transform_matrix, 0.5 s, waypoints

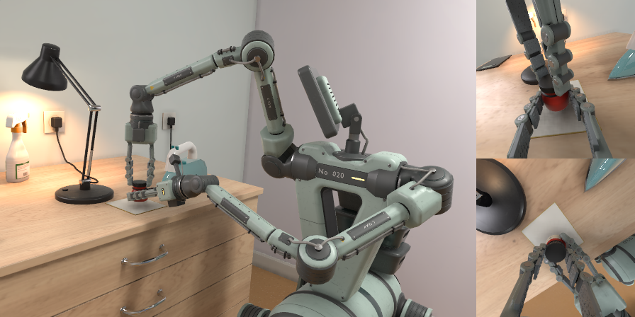R 381 -497 884, 0 0 -100, -63 77 0, 40. L 381 -492 839, 5 -94 -33, -100 -5 0, 47. Camera 1156 415 1197, -79 -58 -19, -60 80 8
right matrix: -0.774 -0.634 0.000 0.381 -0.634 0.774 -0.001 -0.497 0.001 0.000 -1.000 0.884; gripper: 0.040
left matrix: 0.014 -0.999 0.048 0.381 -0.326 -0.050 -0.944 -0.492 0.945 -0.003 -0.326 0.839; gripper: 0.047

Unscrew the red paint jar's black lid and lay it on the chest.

right matrix: -0.285 -0.958 0.005 0.381 -0.958 0.285 -0.004 -0.497 0.003 -0.006 -1.000 0.892; gripper: 0.031
left matrix: 0.013 -0.999 0.047 0.381 -0.325 -0.049 -0.944 -0.492 0.946 -0.003 -0.325 0.839; gripper: 0.038
